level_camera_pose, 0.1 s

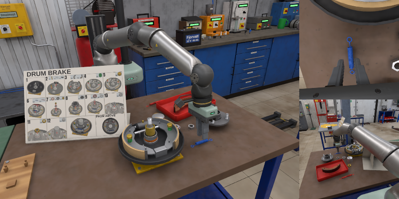R 171 445 584, 5 99 -11, -38 12 92, 20. Camera 487, -3 44 90, 100 6 0
R543611396505599489462512592020

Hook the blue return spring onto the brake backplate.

R543612396
